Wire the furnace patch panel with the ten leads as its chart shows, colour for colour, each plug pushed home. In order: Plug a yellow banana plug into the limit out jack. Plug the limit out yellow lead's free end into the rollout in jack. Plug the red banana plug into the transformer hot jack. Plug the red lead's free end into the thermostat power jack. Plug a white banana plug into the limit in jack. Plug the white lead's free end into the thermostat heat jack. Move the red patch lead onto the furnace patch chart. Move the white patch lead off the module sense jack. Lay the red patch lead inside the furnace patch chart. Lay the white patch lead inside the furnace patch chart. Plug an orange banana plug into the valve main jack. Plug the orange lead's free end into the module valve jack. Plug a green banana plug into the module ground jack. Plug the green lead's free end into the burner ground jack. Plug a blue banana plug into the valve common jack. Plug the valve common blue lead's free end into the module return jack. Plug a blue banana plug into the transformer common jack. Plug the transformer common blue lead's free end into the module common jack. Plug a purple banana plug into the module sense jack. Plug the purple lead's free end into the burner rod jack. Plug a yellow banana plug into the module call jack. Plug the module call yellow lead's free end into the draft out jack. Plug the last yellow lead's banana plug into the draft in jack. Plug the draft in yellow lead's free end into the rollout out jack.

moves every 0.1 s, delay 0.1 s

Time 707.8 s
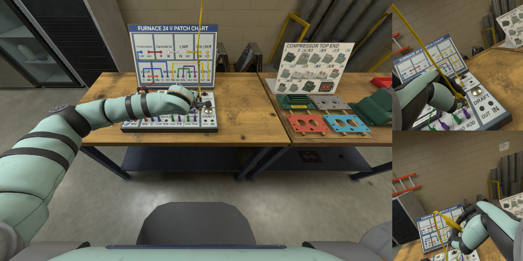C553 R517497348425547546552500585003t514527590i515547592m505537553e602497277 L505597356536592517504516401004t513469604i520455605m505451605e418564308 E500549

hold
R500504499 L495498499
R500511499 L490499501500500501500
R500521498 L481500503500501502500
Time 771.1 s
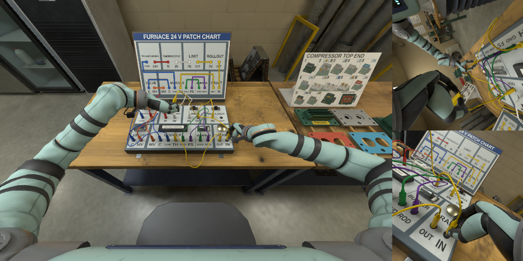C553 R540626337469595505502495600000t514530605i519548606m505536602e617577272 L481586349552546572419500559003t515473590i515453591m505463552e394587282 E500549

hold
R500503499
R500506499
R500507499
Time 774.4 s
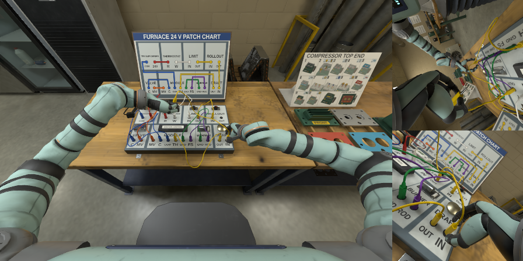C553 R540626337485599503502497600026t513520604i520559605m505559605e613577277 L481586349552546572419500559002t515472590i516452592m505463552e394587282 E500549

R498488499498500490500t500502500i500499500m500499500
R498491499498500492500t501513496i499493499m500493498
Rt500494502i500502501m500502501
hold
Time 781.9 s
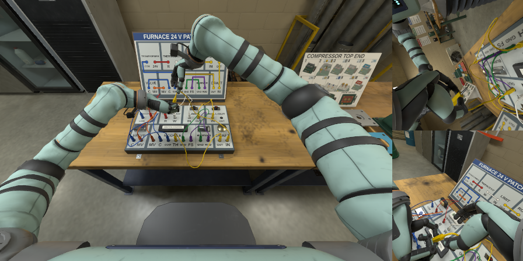C553 R483571354469591471465517592042t513512605i520567605m505567605e567552310 L481586349552546572419500559002t515473590i516452592m505463552e394587282 E500549

R501498498
hold
R500501497501502500500t500501500i500499500m500499500
R500507493502504502500t500506499i500498500m500498500
R499512490503506503500t500503500
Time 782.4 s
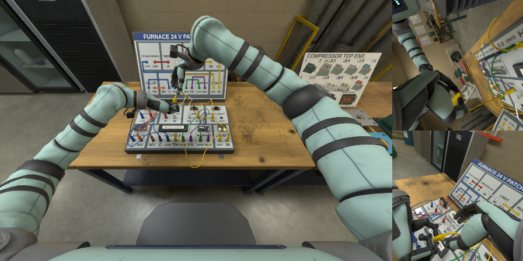C553 R483572354468591473467516593042t513513605i520567605m505567605e567552310 L481586349552546572419500559002t515473590i516452592m505463552e394587282 E500549

R497517488503506502500t500505500i500496500m500495500
R497516489502505502500i500496500
R497511492i500496500m500496500
R498506495t500503500i500499500m500499500
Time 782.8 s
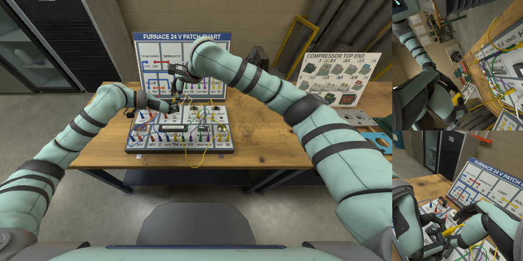C553 R482578350463590479474511596031t513518604i520562605m505562605e570558309 L481586349552546572419500559002t515473590i516452592m505463552e394587282 E500549

Rt501507499i500496500m500496499
Rt501498500i501500500m500499500
Rt500498501i500499500m500498500
Rt500500501i500496500m500497501 Lt501495498i501506496
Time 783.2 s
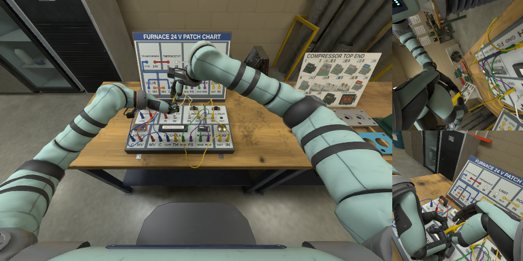C553 R481580349463590479474511596022t513525603i520560605m505560605e570559309 L481586348552546572419500559002t515473590i516452592m505462552e394587282 E500549

Ri500496500 Lt501494498
Rt500501501i500496500m500496500 Li501507496
Rt500502501i500496500m500495500 Li501506497
Rt500502501i500496501m500495500
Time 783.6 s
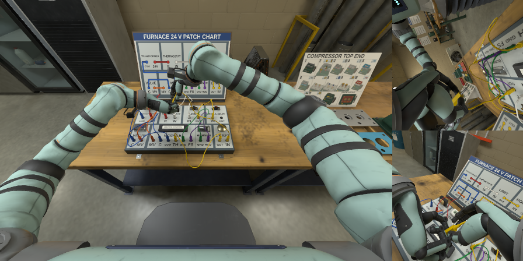C553 R481580349463590479474512596016t512527604i520556605m505556605e570559309 L481586349552546572419500559003t515473591i516453591m505462552e394587282 E500549

Rt500503500i500496500m500495500
Rt500505500i500495500m500495500
Rt500502500i500494500m500495500
R501499499t501500500i500495500m500500499
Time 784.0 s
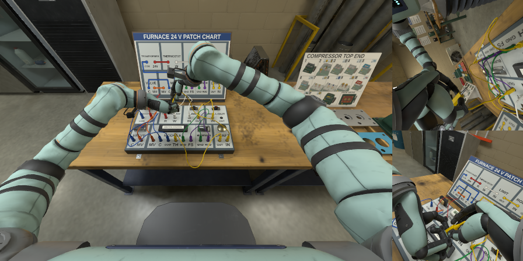C553 R481580349463590479474511596009t512529605i520551605m505551606e570559309 L481586349552546572419500559003t515473591i516453591m505462552e394587282 E500549

Rt500500499i500494499m500500499
Ri500494499
Rt500506498i499498499m500497499
Rt501512496i499497498m500494498
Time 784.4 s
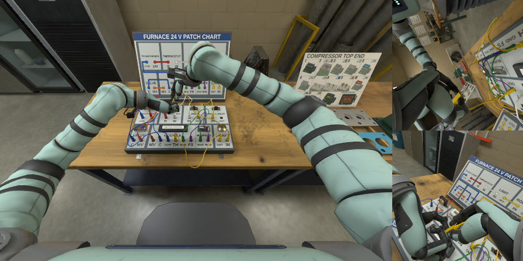C553 R481580349463590479474511596008t512528605i521546606m505551605e570559309 L481586349552546572419500559003t515473591i516453591m505462552e394587282 E500549

Rt501512497
Rt501512496i499496498
Rt501512497i499495499m499494498 Lt500492496
hold
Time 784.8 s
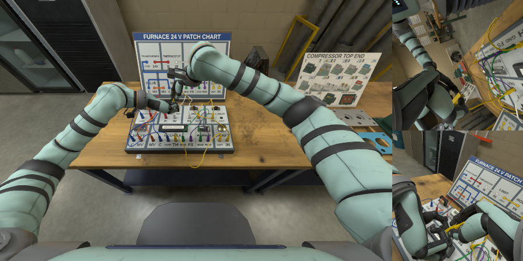C553 R481580349463590479474512596005t513530604i520547605m506550605e570559309 L481586349552546572419500559003t515473591i516453591m505462552e394587282 E500549

hold
Rm500494497 Lt500494497i501504498
Lt500498499i500501499
Lt500501500i500499500
Lt500501500i500499500
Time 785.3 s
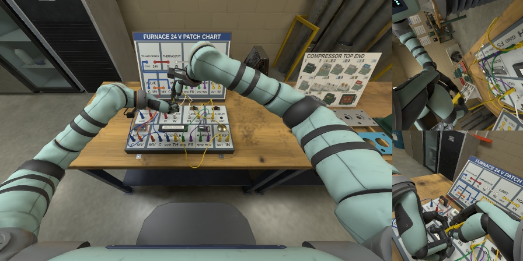C553 R481580349463590479474512596005t513531605i520546605m505550605e570559309 L481586349552546572419500559003t515474591i516453591m505462552e394587282 E500549

Lt500502500i500498500
Lt500502500i500498500
Lt500506500i499493500m500500502
Lt499509500i499490500m500501505
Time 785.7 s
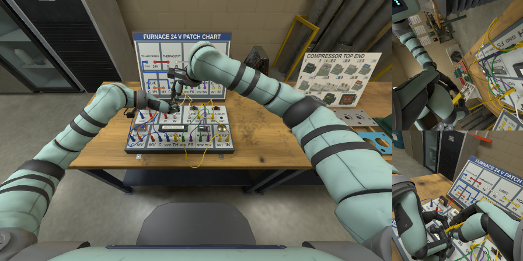C553 R481580349463590479474512596005t513531605i520546605m505550605e570559309 L481586349552546572419500559007t515476591i515451591m505462552e394587282 E500549

Lt499506500i499491500m500501507
Lt499501499i499495500m500501506
L500498498m500500505
L498496495
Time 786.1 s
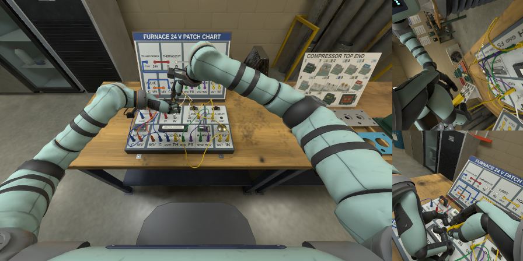C553 R481580349463590479474511596005t513531605i520546605m505550605e570559309 L481586349552546572419500559018t514483591i514441591m505464559e394587282 E500549

L495493490m500500502
L491489484500499500500
L488487481499497500500t499503500i499496500m500500501
R505500501501501499500 L488488482496494501500t499505500i499494500
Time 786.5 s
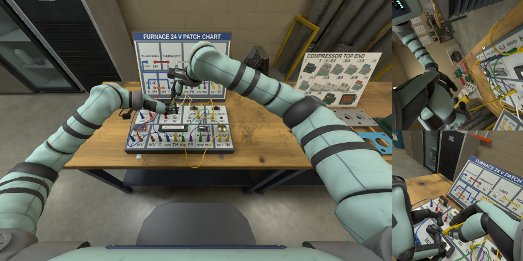C553 R481580349463590479474511596005t513531605i520546605m505550605e570559309 L478583345551546572418500558017t514481590i514441591m505464562e390586279 E500549

R511502506502501498500 L490491485494491503500
R520506512504503496500 L493495492493489504500
R529510518505505494500 L496497497492487504500
R535513524506505492500 L498498499491485503500
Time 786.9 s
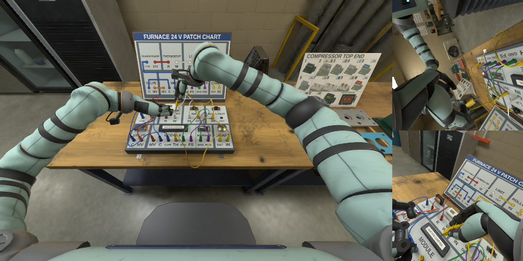C553 R486582353466592483477509597005t513531605i520546605m505550605e573560309 L473580339540553575411501546024t513486590i513435591m505464562e383579276 E500549

R539514527507506492500 L499499499491484503500
R540515527507506492500t502512496i498495498m500493497 L498499499491484503500
R540515526507506491500t502514495i498494498 L498499499491485502500
R540515526507507491500t502515494i498493497m499492496 L497499500490485501500
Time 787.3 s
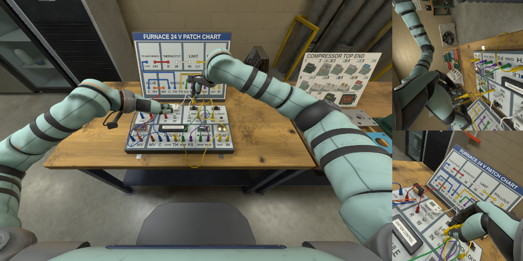C553 R503589365476597494486502599005t513531605i520546605m505550605e580561306 L470581339519565573403501524024t513486590i513435591m505464562e382573278 E500549

R540515527507507491500t502516494 L497499500490485501500
R539514525507506491500 L497499500490485501500
R538514521507506492500 L497499500490485500500
R537514512507505493500 L497500501491484499500
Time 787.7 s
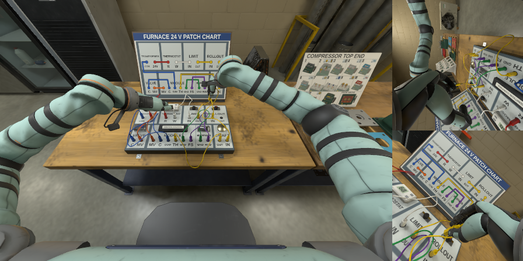C553 R521596377490599505495494600004t513531605i520546605m505549605e585563304 L468581339501576565400501500024t513486590i513435591m505464562e383568282 E500549

R534513501505504494500 L497500501491484499500
R528513488503503496500 L497499500490485498500
R522514479502502498500 L497499500490485497500
R516517478 L496499500491485497500
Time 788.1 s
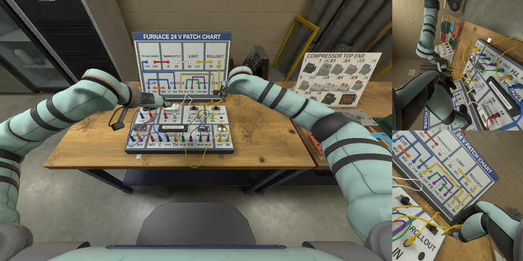C553 R536603378499599513501487599004t513531605i520546605m505549605e592567299 L466582340488585551403501476024t513486590i513435591m505464562e384565285 E500549

R511521481 L496499500492485497500
R505523488 L496500501492486497500
R502522494 L497500501493488497500
R501516497t501515494 L498499500495492498500
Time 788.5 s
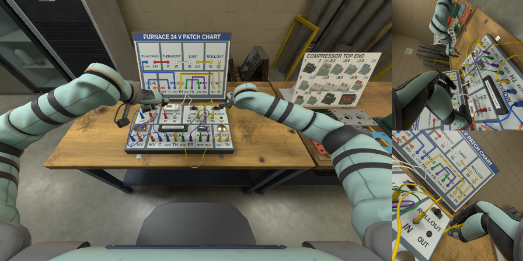C553 R541613371500599514502486599004t513531605i520546605m505549605e599572294 L464583340482592536411501454024t513486590i513435591m505464562e385561288 E500549

R500508498 L498498499497495499500
R500503499 L499499499
hold
hold
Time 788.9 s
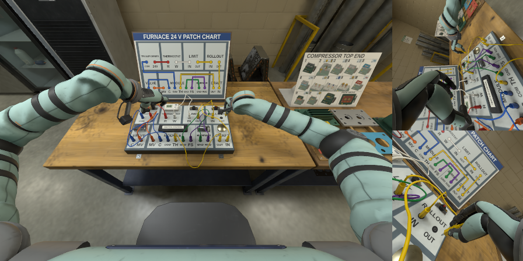C553 R541618370500599514501486599004t513531604i520546605m505549605e598575293 L463583340481594529415500447024t513486590i513435591m505464562e386560289 E500549

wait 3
R499498499 L501498498
hold
Rt500515494 L501499499
hold
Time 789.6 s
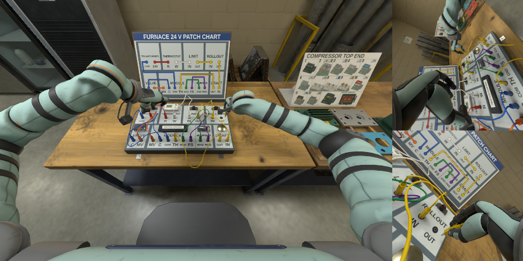C553 R541618370500599514502486599004t513531604i520546605m505549605e598575293 L463583340481594529415500447024t513486590i513435591m505464562e386560289 E500549

Rt500513495i499494498m500493497
R499499499500500499500t500510496i499496498m500494497
R489500500501500498500
R480502501501501497500
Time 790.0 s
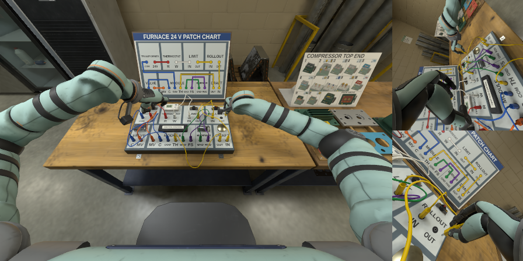C553 R540618370500599514501486599005t512531604i520546605m505549605e598575293 L463583340481594529415500447024t513486590i513435591m505464562e386560289 E500549

R487505503m500494498
R498506504
R503506504
R504505503
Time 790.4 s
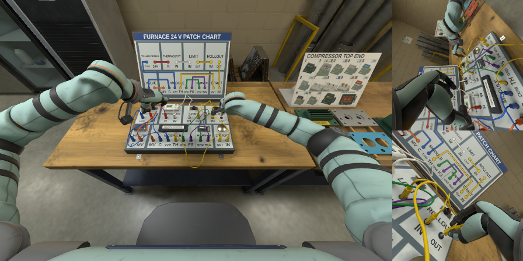C553 R536621372503599514502486599005t512530604i520546605m505549605e593577295 L464583340482594529415500447024t513486590i513435591m505464562e386560289 E500549

R503504502
R502503502
R500504500
R499504498
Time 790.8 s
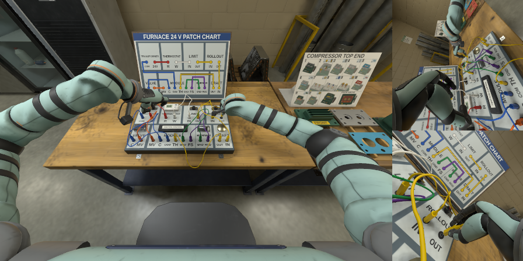C553 R537623374503599514502486599005t512530604i520546605m505549605e592577295 L463583340481594529415500447024t513486590i513435591m505464562e386560289 E500549

R500503498500500499500t500512497m500493497
Rt500513496i499495499
R501501499500500500500t501515495i499494498m500492496
Rt501516494m500491496
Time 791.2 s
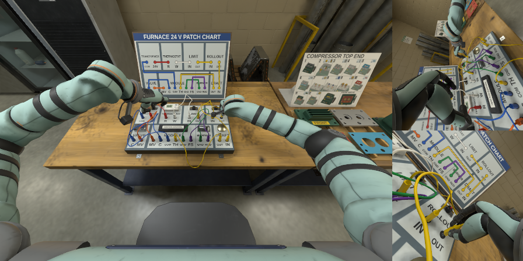C553 R537624374504599515502485599005t512531604i520546605m505549605e591578296 L463583340482594530415500447024t513486590i513435591m505464562e386560289 E500549

hold
R501504499
R501507499
R500508499
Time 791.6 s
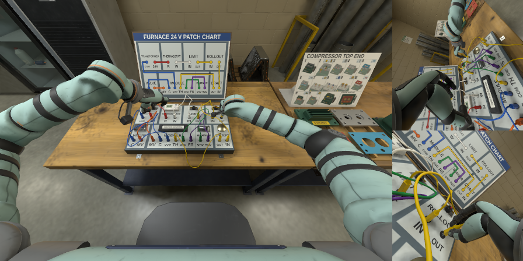C553 R537625374504599515502485599004t512531604i520545605m506549605e591578295 L463583340482594529415500447024t513486590i513435591m505464562e386560289 E500549

R500509498
R501511498
R502512499
R501510500
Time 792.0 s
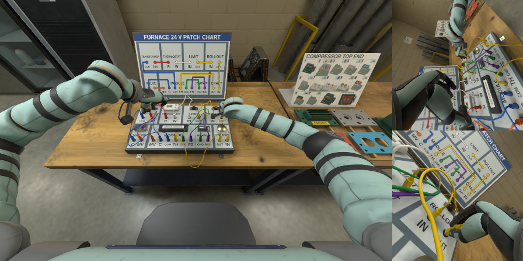C553 R537627374504599515502485599004t511532604i520545605m506550605e591580296 L463583341482594530415500447024t513486590i513435591m505464562e386560290 E500549

Rt503515494i499494498m499492497
hold
R502506500
R502504500
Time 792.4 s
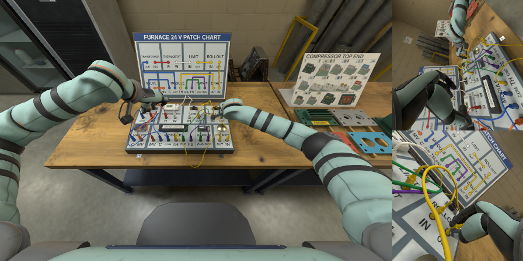C553 R536628374504599515502485599003t511532603i520544604m505551605e591580296 L463583341482594530415500447024t513486590i513435591m505464562e386561290 E500549

R502502500t502511496i499497498m500493497
R502502500t501504499i499499500m500497499
R502502500t500499500i500501500m500501500
Rt500499500i500501500
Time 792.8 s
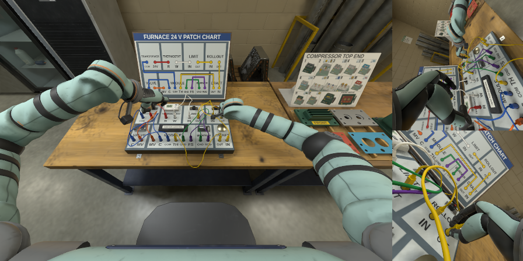C553 R536628374504599515502485599004t511532604i520545605m505551605e591580295 L463583341482594530415500447024t513486590i513435591m505464562e386560289 E500549

Rt500499500i500502500m500502500
Rt500498500i500503500m500502500
Rt500495500i501508500m500506500
Rt501487500i501516500m500511500
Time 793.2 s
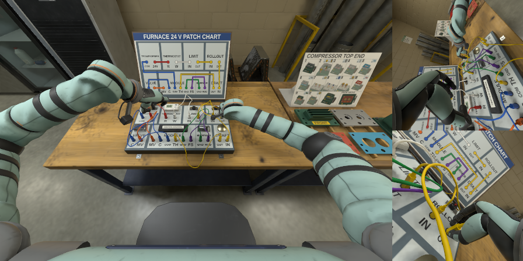C553 R537629373504599514502486599009t511529604i520548605m505554605e591580294 L463583340481594529415500447024t513486590i513435591m505464562e386560289 E500549

Rt501485500i500515500m500510500
Rt501490501m500506500
hold
Ri499501501
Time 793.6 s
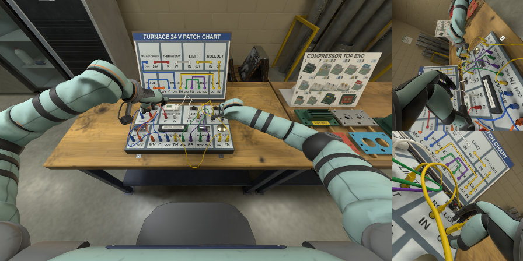C553 R537629373504599514502485599036t512515604i521563605m505564605e591580294 L463583340481594530415500447024t513486590i513435591m505464562e386560289 E500549

hold
hold
R500494499e501495503 L500499499500498499500
R500489498 L499499499499496498500
R500480498 L498499499497494497500
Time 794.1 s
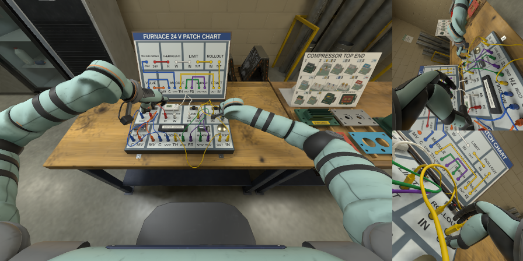C553 R537627373504599515502485599036t512515605i520563606m505564605e591579295 L463583340482594529417501445024t513486590i513435591m505464562e386560289 E500549

R500472497 L497499500496491496500
R501466495500500501500 L496499500495488495500
R502461492499500502500t500499500i500502500m500502500 L495499500494486494500
R505462486498500503500 L495500501494486493500e500502499
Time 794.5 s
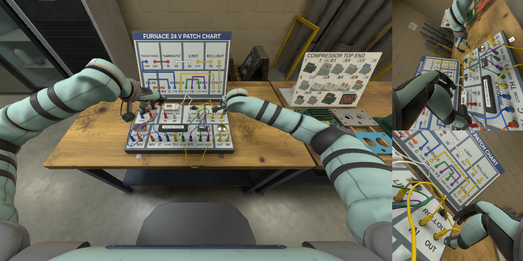C553 R537615372503599514502485599036t512515605i520563606m505564605e594575295 L462584340485597519426502433024t513486590i513435591m505464562e386559288 E500549

R509464480497499505500 L495500501495486493500e500503499
R513467472496499507500e527481489 L496500500495486494500
R516470466495500509500 L496500500494486494500
R517472462495500510500 L495500500495486493500
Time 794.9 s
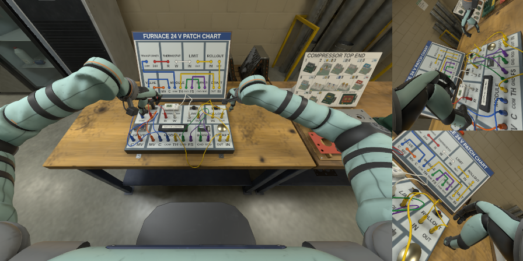C553 R541600361494599511502490599039t512514605i520565606m505566605e603567292 L460584341492599507443502418024t513486590i513435591m505464562e385559288 E500549

R518474460494499511500 L495500500496486492500
R517477463494499510500 L494500500497486492500
R514481469495499508500 L494501500498486492500
R509486478496499506500 L494501500498486492500
